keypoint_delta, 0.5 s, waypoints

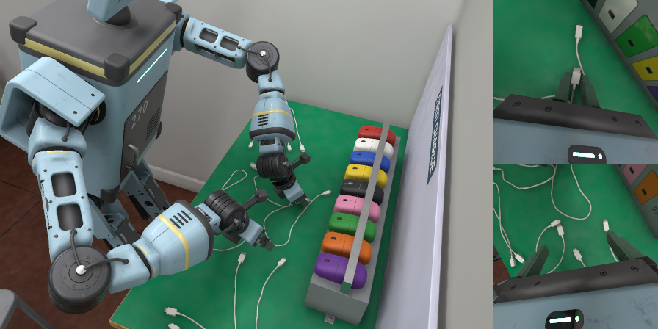R 36 823 638, 33 87 38, 76 -1 -65, 110. L 199 901 835, 52 84 18, 33 0 -94, 20. Base. Camera 917, 2 67 74, 100 -3 0

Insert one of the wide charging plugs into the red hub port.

R501500500 L500500500494500519507500481 B500500500
